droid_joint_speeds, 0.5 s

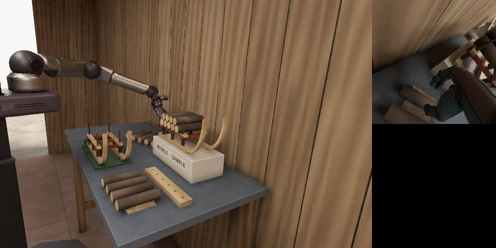R joints -18 93 -69 57 -129 -54 -116, 678 -181 95, -1 10 -99, 5 -99 -10, 40, tips 15 19 124, 24 74 125, 7 75 125, -10 40 66, -21 39 60. Torso joints 848. Base. Camera -265 -1095 465, 76 60 -24, 63 -77 4

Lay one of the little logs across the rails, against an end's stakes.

[0.01, 0.04, 0.01, -0.03, 0.00, 0.01, 0.03, 0.58, 0.000, 0.000, 0.000, 0.000, 0.000, 0.000, 0.000, 0.000, 0.000, 0.000, 0.000, 0.000, 0.000, 0.000, 0.000, 0.000, 0.000, 0.000, 0.000]
